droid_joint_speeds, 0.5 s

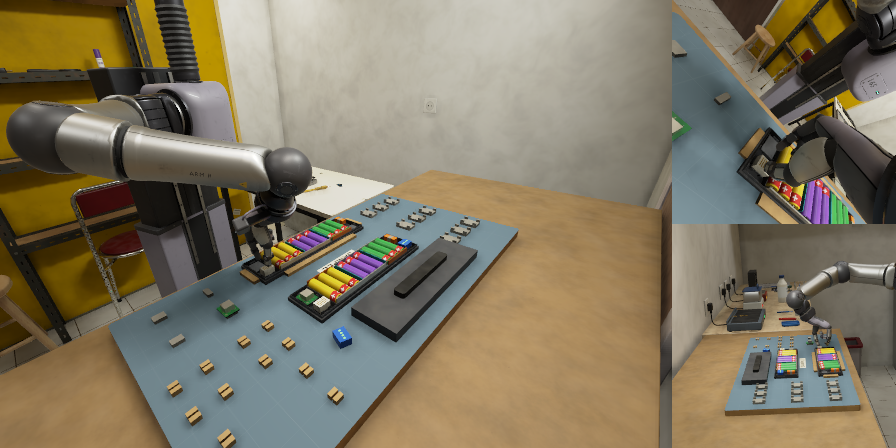R joints 98 57 71 94 -57 -99 -126, 397 -215 53, 0 1 -100, -95 33 0, 10, tips 13 23 104, 13 55 106, 6 36 60, -8 34 53. Torso joints 755. Base. Camera 745 -580 350, -42 80 -44, 89 45 -4

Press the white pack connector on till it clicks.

[-0.05, -0.02, -0.03, -0.02, -0.03, 0.06, -0.04, 0.87, 0.000, 0.000, 0.000, 0.000, 0.000, 0.000, -0.002, -0.001, 0.001, 0.000, 0.001, 0.002, 0.000, 0.000, 0.000, 0.000]
